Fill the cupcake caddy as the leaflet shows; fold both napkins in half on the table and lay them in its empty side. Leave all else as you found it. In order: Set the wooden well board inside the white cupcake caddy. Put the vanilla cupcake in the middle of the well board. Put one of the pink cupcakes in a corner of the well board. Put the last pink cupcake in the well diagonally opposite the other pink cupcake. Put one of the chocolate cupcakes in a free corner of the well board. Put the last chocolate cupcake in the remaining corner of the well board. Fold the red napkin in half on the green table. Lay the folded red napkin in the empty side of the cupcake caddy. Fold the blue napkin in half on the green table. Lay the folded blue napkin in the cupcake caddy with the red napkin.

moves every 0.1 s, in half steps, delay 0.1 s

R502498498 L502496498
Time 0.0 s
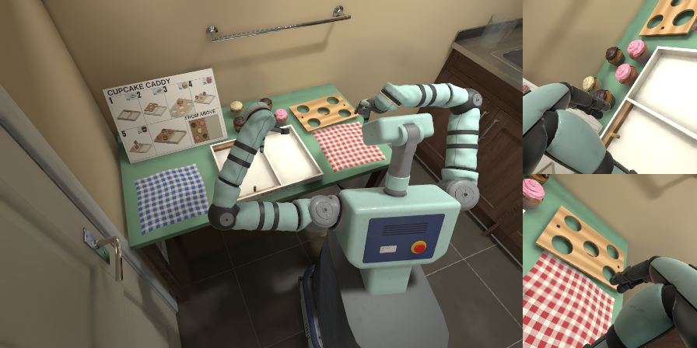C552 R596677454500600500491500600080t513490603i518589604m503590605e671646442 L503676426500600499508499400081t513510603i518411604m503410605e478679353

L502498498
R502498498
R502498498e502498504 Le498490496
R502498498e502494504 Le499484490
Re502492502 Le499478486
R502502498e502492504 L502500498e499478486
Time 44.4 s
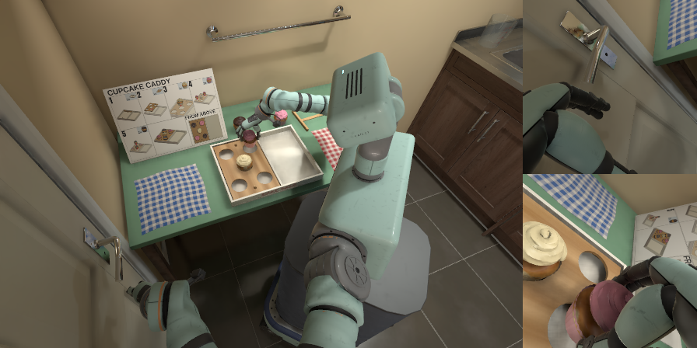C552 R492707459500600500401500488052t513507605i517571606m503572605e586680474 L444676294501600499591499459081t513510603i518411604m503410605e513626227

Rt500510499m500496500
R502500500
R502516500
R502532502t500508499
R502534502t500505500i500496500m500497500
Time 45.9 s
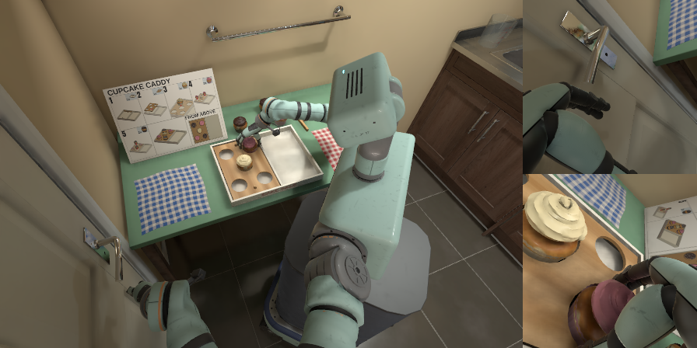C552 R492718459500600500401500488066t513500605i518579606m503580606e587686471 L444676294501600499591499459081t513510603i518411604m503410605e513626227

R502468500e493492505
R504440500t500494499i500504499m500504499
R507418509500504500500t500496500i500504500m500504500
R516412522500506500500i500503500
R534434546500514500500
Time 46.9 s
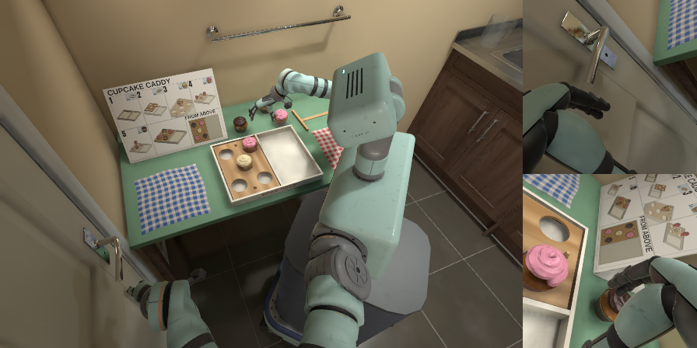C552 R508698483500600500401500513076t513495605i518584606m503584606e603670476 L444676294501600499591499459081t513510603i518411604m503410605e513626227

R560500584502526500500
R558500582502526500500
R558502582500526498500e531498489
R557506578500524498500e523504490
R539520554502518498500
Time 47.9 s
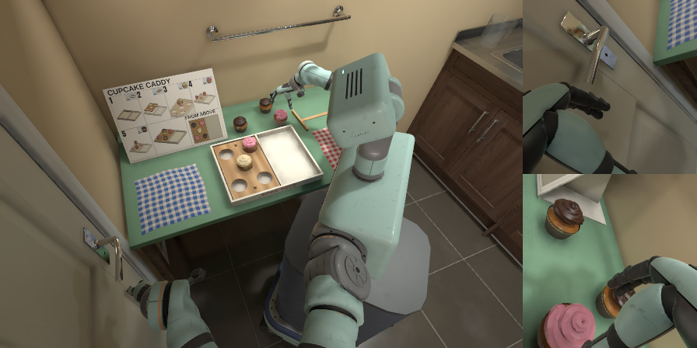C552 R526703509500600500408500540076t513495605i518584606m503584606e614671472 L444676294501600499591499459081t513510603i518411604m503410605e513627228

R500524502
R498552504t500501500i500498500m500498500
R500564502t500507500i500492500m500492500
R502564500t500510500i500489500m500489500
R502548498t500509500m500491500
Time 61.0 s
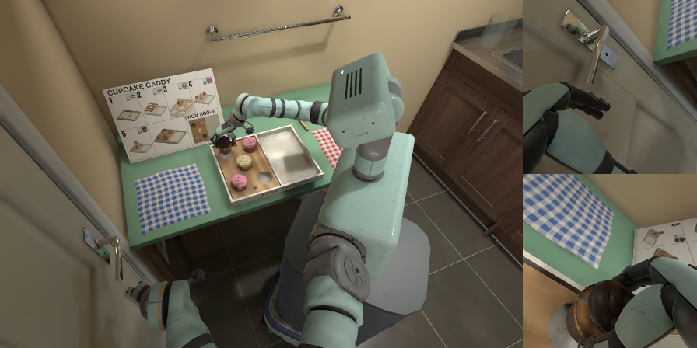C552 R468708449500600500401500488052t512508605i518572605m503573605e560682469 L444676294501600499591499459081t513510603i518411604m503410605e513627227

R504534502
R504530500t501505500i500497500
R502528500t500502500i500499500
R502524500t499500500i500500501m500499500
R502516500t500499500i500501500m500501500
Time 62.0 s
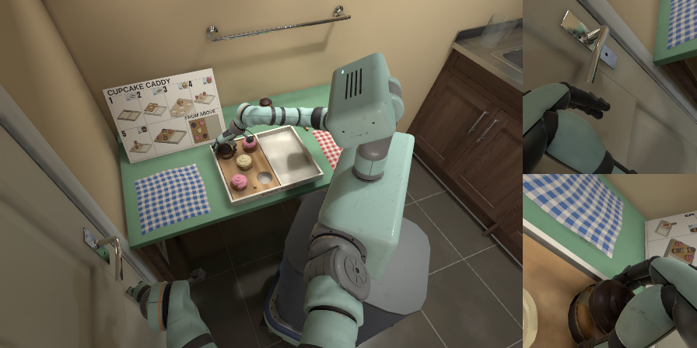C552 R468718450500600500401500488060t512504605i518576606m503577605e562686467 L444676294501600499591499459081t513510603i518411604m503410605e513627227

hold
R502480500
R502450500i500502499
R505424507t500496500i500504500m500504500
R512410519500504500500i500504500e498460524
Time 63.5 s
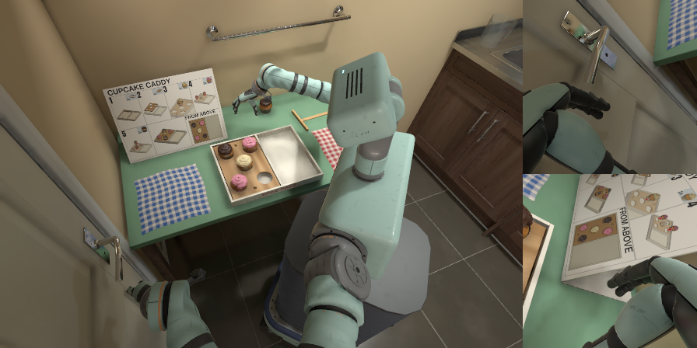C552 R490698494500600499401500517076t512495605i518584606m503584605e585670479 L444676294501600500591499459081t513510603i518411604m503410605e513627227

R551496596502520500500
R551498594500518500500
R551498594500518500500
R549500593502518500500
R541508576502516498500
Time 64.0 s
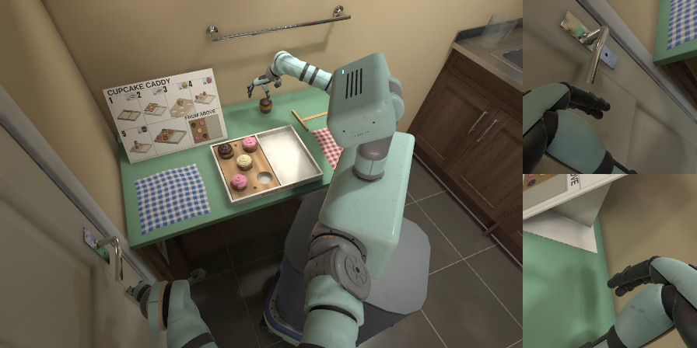C552 R504698520500600499406500534076t512495605i518584606m503584605e589667480 L444676294501600499591499459081t513510603i518411604m503410605e513627227

R524524545502510498500
R510526519
R504514504
hold
hold
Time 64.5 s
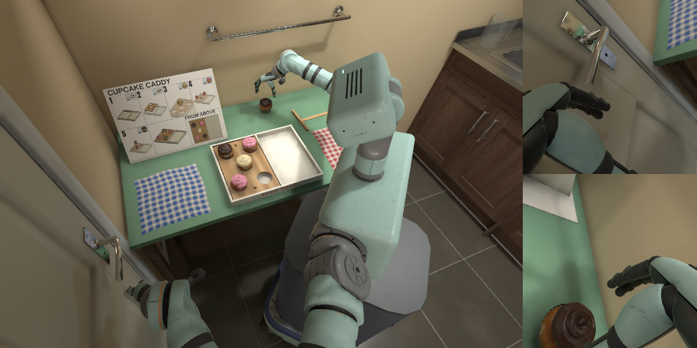C552 R508703530500600500408500539076t512495605i518584606m503584605e589668479 L444676294501600499591499459081t513510603i518411604m503410605e513627227

R502496498
R500510500
R498536500
R498556500t500505500i500495500m500495500
R500562498t500510500i500490500m500489500
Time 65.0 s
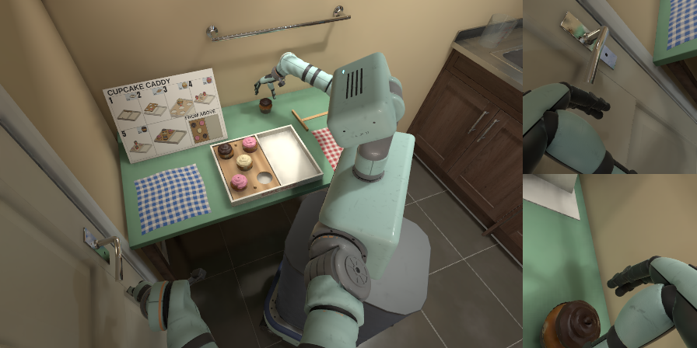C552 R508709530500600500408500539076t512495605i518583606m503584605e588672478 L444676294501600499591499459081t513510603i518411604m503410605e513627227

R502554498t500510500i500490500m500489500
R502540498t500502500i500501500m500499500
R502522498t500505500i500499500m500500499
R502510498t501506500
Rt501507500i500495500m500497500
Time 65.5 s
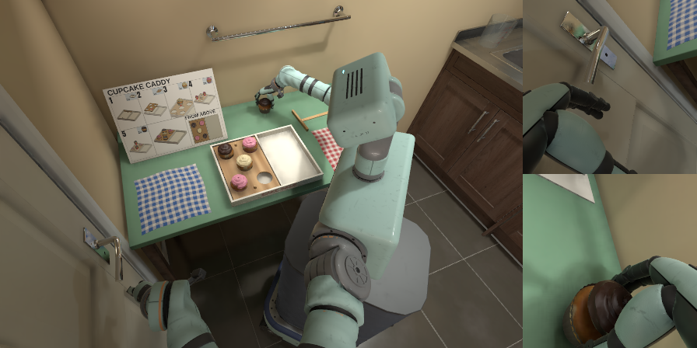C552 R508720530500600500408500539060t512504605i518576606m503576605e587676476 L444676294500600499591499459081t513510603i518411604m503410605e513627227

Rt501508500i500494500m500496500
Rt501510500i500493500m500495500
R502482500t501511500i500493500m500495500
R502456500i499493500m500495500
R502428498t500511500
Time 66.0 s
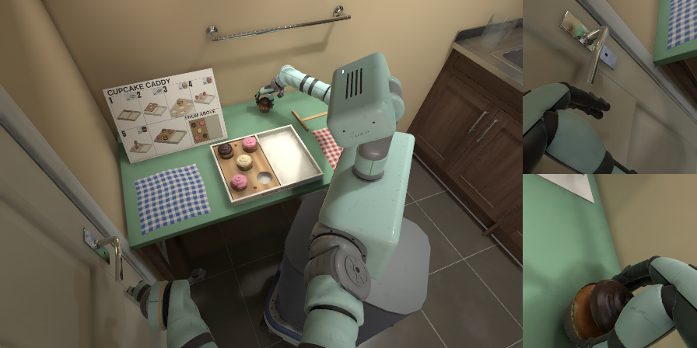C552 R508717530500600500408500539055t513506605i518574606m503573605e587674477 L444676294501600499591499459081t513510603i518411604m503410605e513627227

R502406498i500493500
R502402482500494500500
R501416452500484502500
R500444424500474500500e528486501
R502474404498468500500t500510499i500493500m500495500
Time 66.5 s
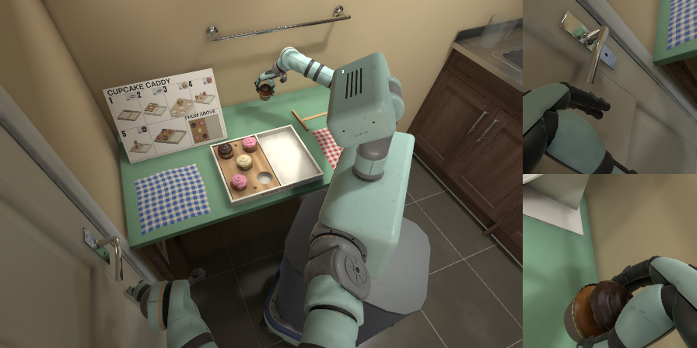C552 R508696520500600501404500529052t513507605i518572606m503572605e593665480 L444676294501600499591499459081t513510603i518411604m503410605e513627227

R500492396498464500500
R501498394498462500500
R501498392498462500500t500508499i500495499
R501498392498464500500t500505500i500497500m500498500
R501498392496464500500t500503500i500498500e507512495
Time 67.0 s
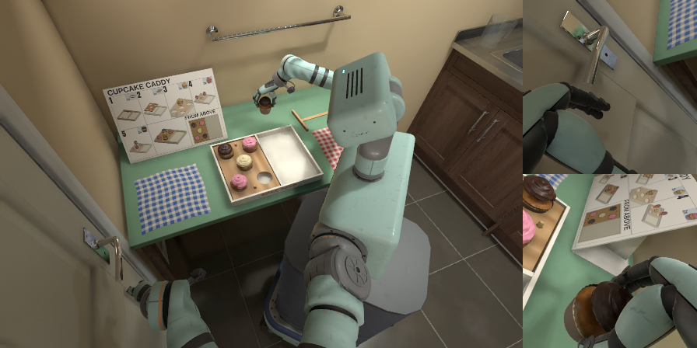C552 R508695491500600502400500496050t513508604i518571605m503571605e601666478 L444676294501600499591499459081t513510603i518411604m503410605e513626227

R501498392496462500500t500502500i500499500m500499500
R501498392498462500500t500501500
R501498392498462500500t500501500i499500500
R501498392498462500500m500500499
R501498392498462500500t500501500i500501500e474518499
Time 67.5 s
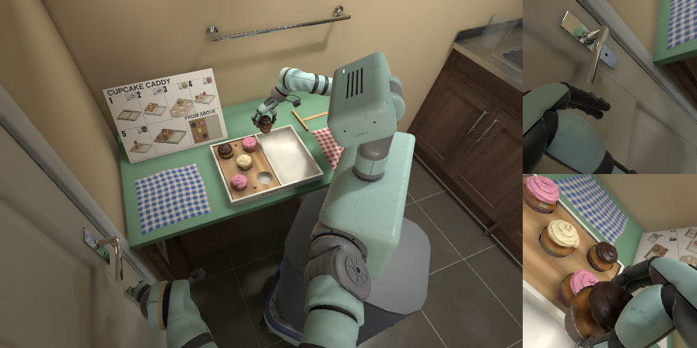C552 R508695462500600501408501462052t512507604i517572605m503572605e599668478 L444676294501600499591499459081t513510603i518411604m503410605e513626228

R501496392496462502500
R499496391496462502500t500502500i501499500m500498500
R501498394498464500500t500504500i500497500
R501498392498464500500m500497500e440522496
R500510398498464500500t500505500i500497500e441534490
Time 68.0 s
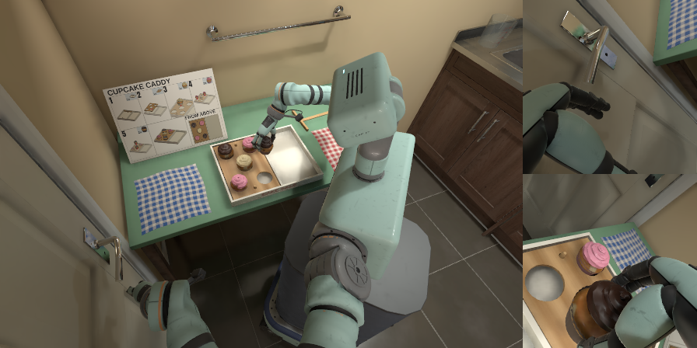C552 R508695433500600501426501433052t512507604i518572605m503572605e587672478 L444676294501600499591499459081t513510603i518411604m503410605e513626228

R501534412498470500500t500504500e452548479
R502550440498478502500i500498500
R501552472t500503500i500499500m500498500
R503538492t500502500
R504514498500500500500
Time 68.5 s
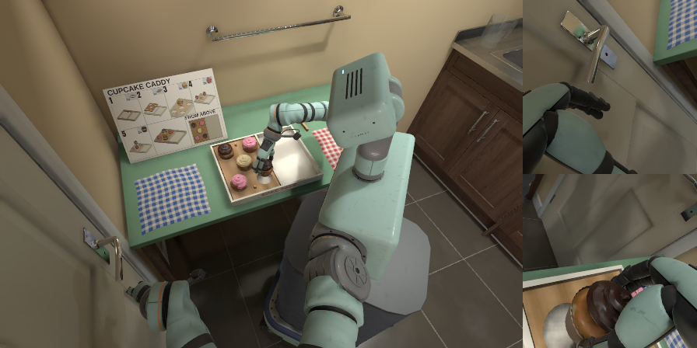C552 R508706420500600500438500422052t512507605i518572605m503572605e581682473 L444676294501600499591499459081t513510603i518411604m503410605e513626227

R502500500
hold
hold
R502516500
R502534502
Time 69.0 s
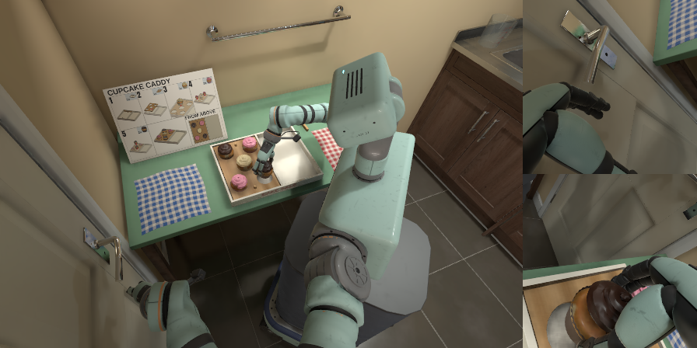C552 R508708420500600500438500421053t512506604i518572605m503572605e582683472 L444676294501600499591499459081t513510603i518411604m503410605e513626227

R502534500t500503500
R502528500t500502500m500499500
R502526500t500501500i500499500
R502522500t500499500i500501500m500501500e505520486
R502510500t500499500i500502500
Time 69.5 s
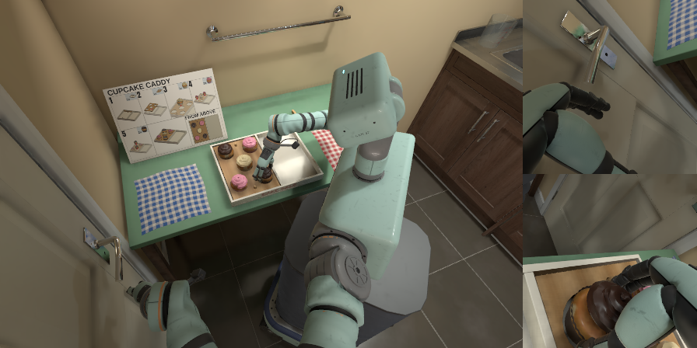C552 R507718420500600500438500421054t512506604i518572605m503572605e585690468 L444676294501600499591499459081t513510603i518411604m503410605e513627227

R502502500t500498500i500503500m500502500
Rt500498500i500503500m500503500
Rt500494500i500505500m500506500
Rt500494500i500505500m500506500
Rt500496500i500504500
R502492500
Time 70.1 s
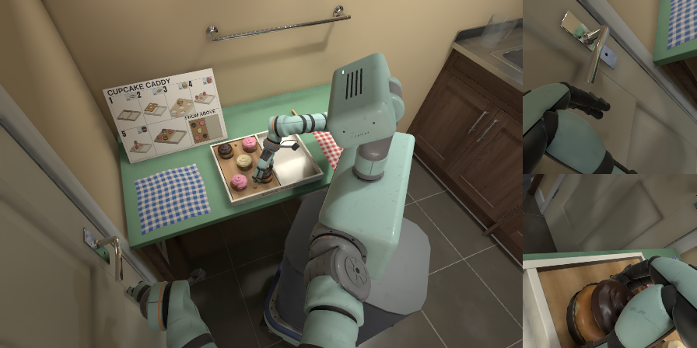C552 R507718420500600500438500422067t512499604i518579605m503579605e585690468 L444676294501600499591499459081t513510603i518411604m503410605e513627227

R502472500
R502448500
R500430500
R500420500
R502432500e480462520
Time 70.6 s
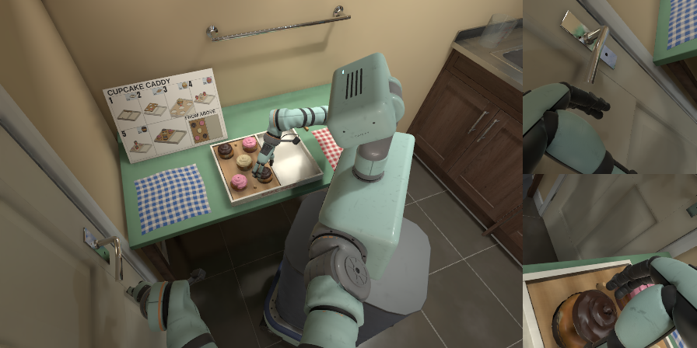C552 R507706420500600500438500422069t512498604i518580606m503580605e580681474 L444676294501600499591499459081t513510603i518411604m503410605e513627227

R502452500
R502474500
hold
hold
hold
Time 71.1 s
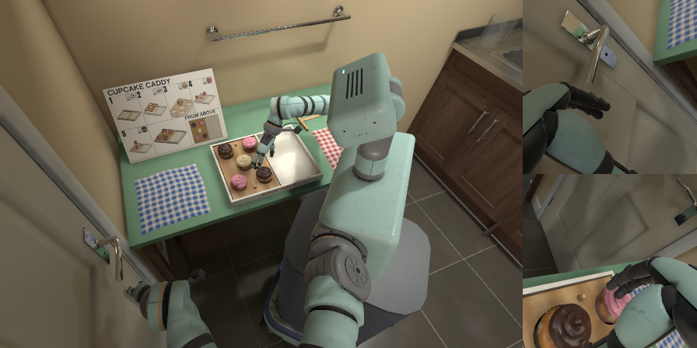C552 R507698420500600500438500422069t512498604i518580606m503580605e579677475 L444676294501600499591499459081t513510603i518411604m503410605e513626227

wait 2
L502496496
L499498490
L494500479500498500500e505518494
L491502469e509530491
R502498498 L490506463502498500500e511536491
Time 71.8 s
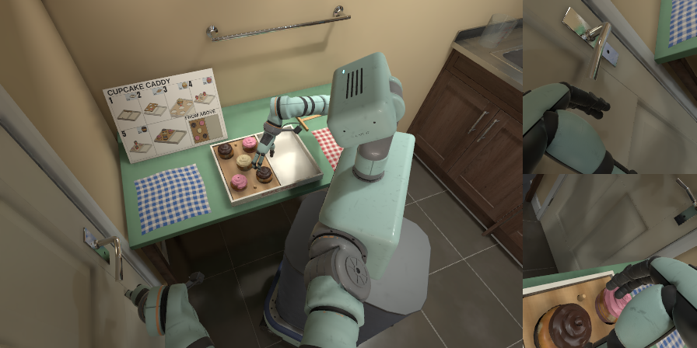C552 R507698420500600500438500422069t512498604i518580606m503580605e579677476 L443677290501600500592499460081t513510603i518411604m503410605e515630226

L488512461e511550489
L487522465504500498500e505562492
L486534475507504495500e498574496
Re498502500 L487546489509510493500e489586505
L487556513513518491500e483596512
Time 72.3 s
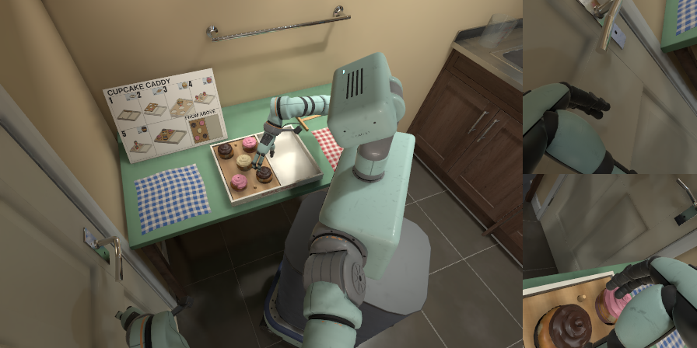C552 R508698420500600500438500422069t512498604i518580606m503580605e578678475 L439684282504600504591498458081t513510603i518411604m503410605e516649225

L488562541515528491500e465602529
L489564573515536491500e449606545
L491560606515544493500e436600562
L496550636517554496500e424586577
L502536657514562499500e414572592
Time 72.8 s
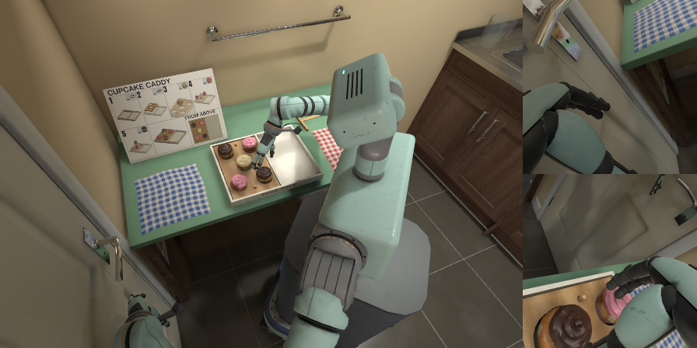C552 R507698419500600500438500422069t512498604i518580606m503580605e578677475 L436702301516598514572498431081t513510603i518411604m503410605e501675239

L513520672512568505500e411556606
L524504677511572509500
L535490674507572513500
L544480661504570517500
L550474644502566518500e435486612
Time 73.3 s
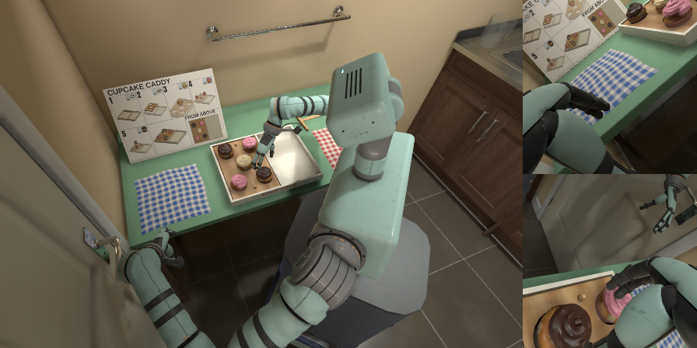C552 R507698420500600500438500422069t512498604i518580606m503580605e579677475 L441705348519598509513507401081t513510603i518411604m503410605e477683270

L552474624500562520500e445474603
L550474601498554520500e459472592
L544476581498544518500e468472579
L534480560499536514500e478476562
L524486539499526510500e485482545
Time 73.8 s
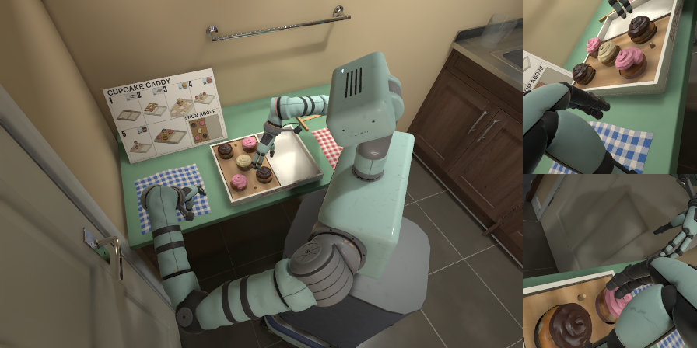C552 R508698420500600500438500422069t512498604i518580606m503580605e579677475 L453700377504600501461502408081t513510603i518411604m503410605e466676293

L516490522499514508500e493488527
hold
L504496498502502500500
L502496498
hold
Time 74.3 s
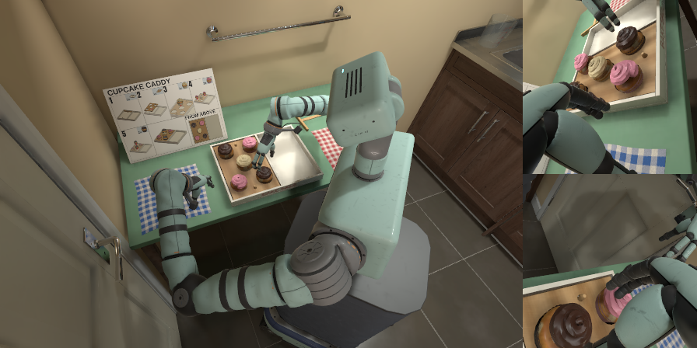C552 R508698420500600500438500422069t512498604i518580606m503580605e579677475 L456699381500600500451500413081t513510603i518411604m503410605e465674297

hold
hold
L502496496
hold
L502496496
hold
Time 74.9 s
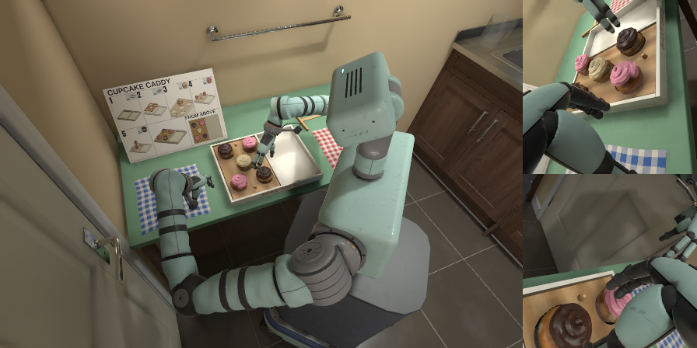C552 R507698420500600500438500422069t512498604i518580606m503580605e579677475 L456698381500600500452500413081t513510603i518411604m503410605e465674296

L502496498
hold
B499498497
B496489486
B492476469
B487464453
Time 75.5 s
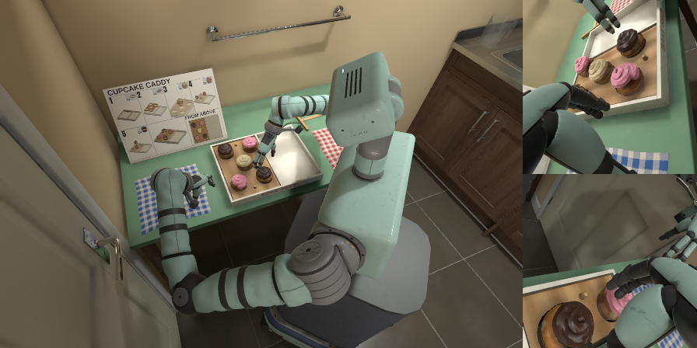C552 R511698423501600501436501423069t512498604i518580606m503580605e589677479 L458699386501600501449501414081t513510603i518411604m503410605e467674305

B483456443
B482452439
B483454441
B485461449
B489473463
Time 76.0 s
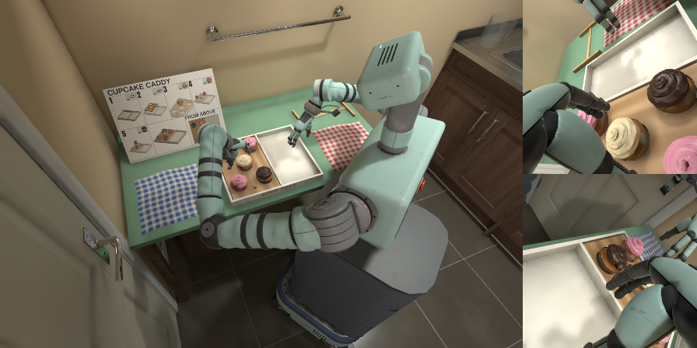C552 R550698454500600500421500439069t512498604i518580606m503580605e635677490 L490698429500600500432500427081t513510603i518411604m503410605e479674346

B495486481
hold
B500499499
B500499498
B499498497
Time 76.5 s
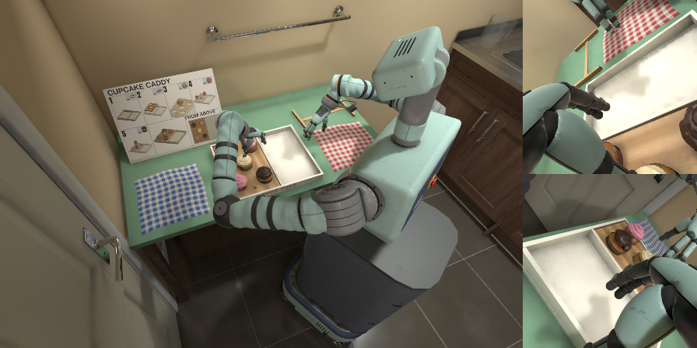C552 R558698458500600500418501443069t512498604i518580606m503580605e643677491 L497699436501600500428501431081t513510603i518411604m503410605e482674353

B499496496
B498495495
B498495494
B498495493
B498494491
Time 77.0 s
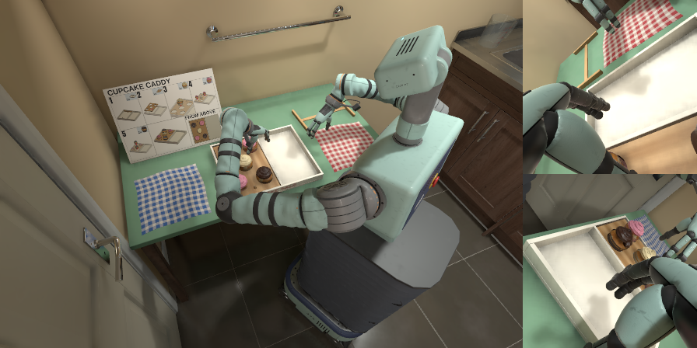C552 R563698460500600500417500445069t512498604i518580606m503580605e648677491 L502698440500600500427500432081t513510603i518411604m503410605e484674357

B498493490
B498492490
B497491490
B497491489
B497491488
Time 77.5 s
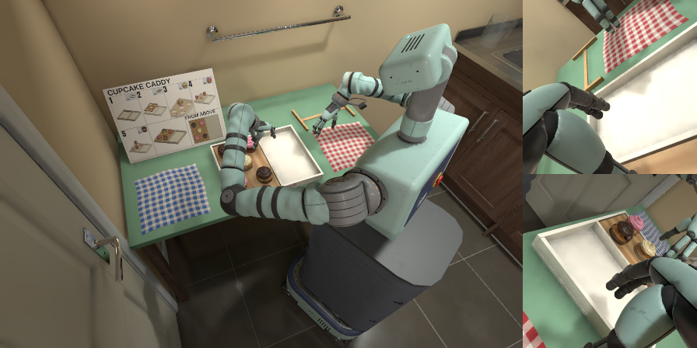C552 R570698464500600500415500448069t512498604i518580606m503580605e657677491 L508698446500600500424500435081t513510603i518411604m503410605e488674364

B497490487
B496490487
B496490487
B497490487
B497490487
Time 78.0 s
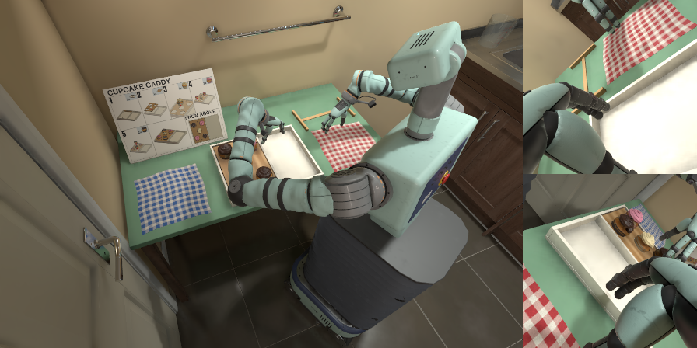C552 R580698468500600500412500452069t512498604i518580606m503580605e668677491 L517698453500600500421500439081t513510603i518411604m503410605e492674372

B497490487
B497490488
B496490488
B496491488
B497491488
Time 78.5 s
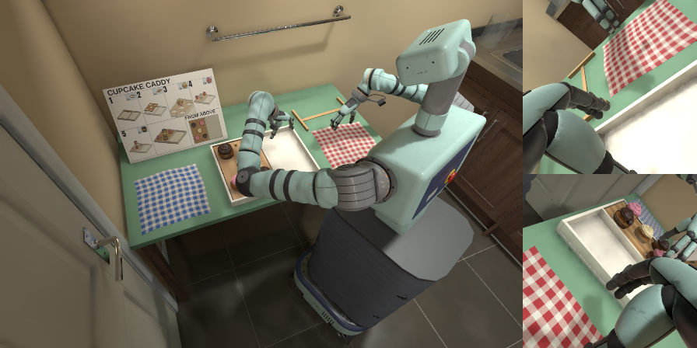C552 R589698472500600500410500457069t512498604i518580606m503580605e679677491 L526698460500600500418500443081t513510603i518411604m503410605e498674380

B497491489
B497492490
B498493490
B498493491
B498494492
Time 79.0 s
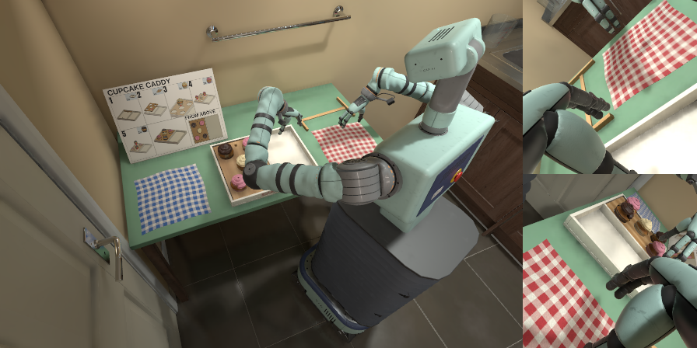C552 R598698475500600500408500460069t512498604i518580606m503580605e688677490 L534698465500600500416500446081t513510603i518411604m503410605e502674387

B498495493
B499495494
B499496495
B499497496
B499498497
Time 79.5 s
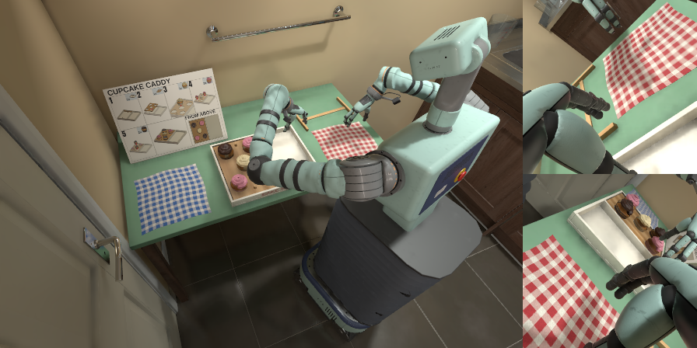C552 R603698476500600500407500462069t512498604i518580606m503580605e692677489 L539698468500600500415500448081t513510603i518411604m503410605e505674390

hold
hold
hold
hold
hold
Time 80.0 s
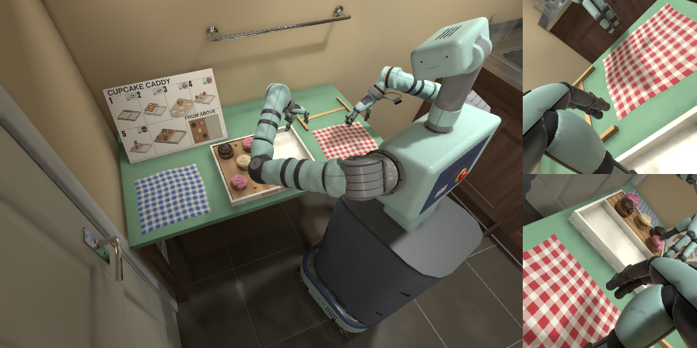C552 R603698476500600500407500463069t512498604i518580606m503580605e693677489 L539698468500600500414500448081t513510603i518411604m503410605e505674390

hold
hold
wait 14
B499505500
B497517499
B495531498
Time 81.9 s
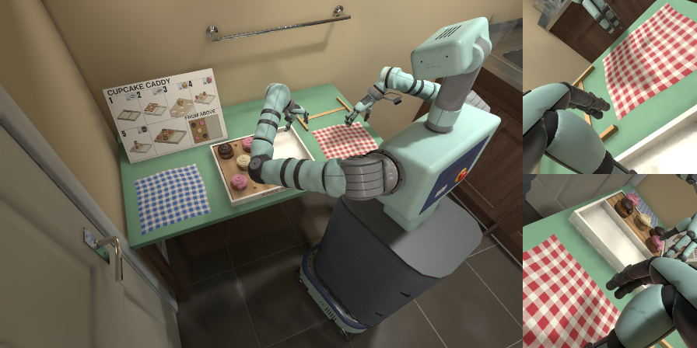C552 R602699475500600500407499463069t512498604i518580606m503580605e691677487 L538698467500600500414499448081t513510603i518411604m503410605e503674388

B494543498
B493551498
B492552498
B493547498
B495537498
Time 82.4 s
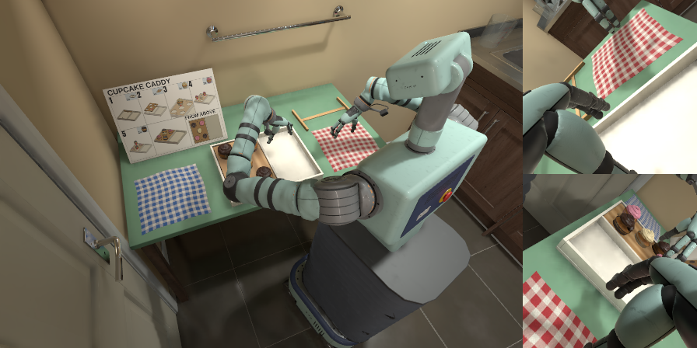C552 R582698455501600501407501464069t512498604i518580606m503580605e673677468 L518698448501600501414501449081t513510603i518411604m503410605e484674371

B496523499
hold
hold
hold
hold
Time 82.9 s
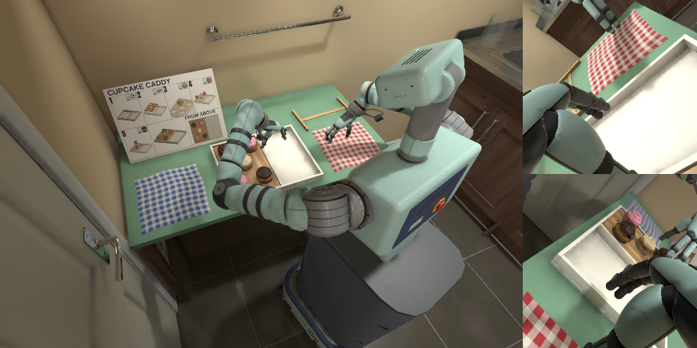C552 R580698452500600500407500464069t512498604i518580606m503580605e669677463 L516698445500600500414500449081t513510603i518411604m503410605e480674367

hold
hold
hold
hold
R509498513t501502500i500499500m500498500 L534498503500502500500t500499500i500501500m500502500
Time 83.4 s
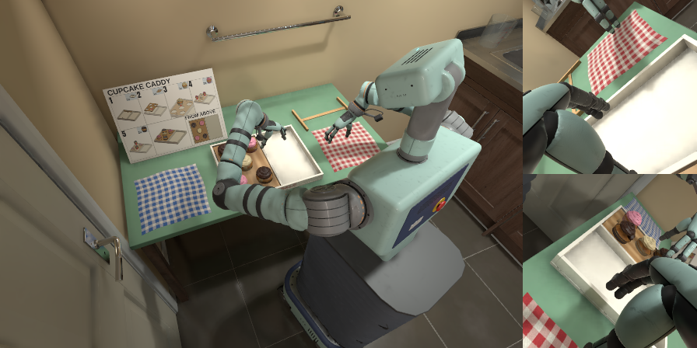C552 R579698452500600500407500464069t512498604i518580606m503580605e669677464 L515698445500600500414500449081t513510603i518411604m503410605e480674367

R511498527500502500500m500499500 L566498505500504500500t500493501i500507501m500507500
R516498538t500507501i500496501m500498500 L588496507500508500500t500491501i500509501m500512500
R518496544500502500500t500501500i499500500m501500500 L600496510500508500500t500492501m500510500
R520496546500504500500t500504500i500498500m500498500 L605496511500508500500t500494500i500505500m500505500
R520498546t500499499i500501499 L608496509502508500500t500496500m500501500
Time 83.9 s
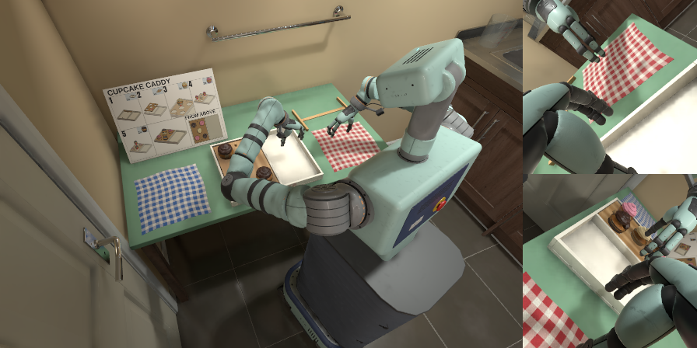C552 R584698463500600499406500466062t513503605i518578606m503578605e674675463 L539698448500600500411500455066t513500605i518421605m504422605e487675377

R518498546502502500500t500501500m500499500 L608498509502508500500t500486501i500509501m500504500e551512549
R518496546502502500500t500499500i500499500 L604498508500508498500t500496500i500502500m500502500e557510550
R518498546500504500500t500499500i500499500 L604496508500508498500t500502500i500499500m500501500e558504548
R518498546 L606496509502508500500m500499500e561500548
R518496544502502500500 L606498509502508500500
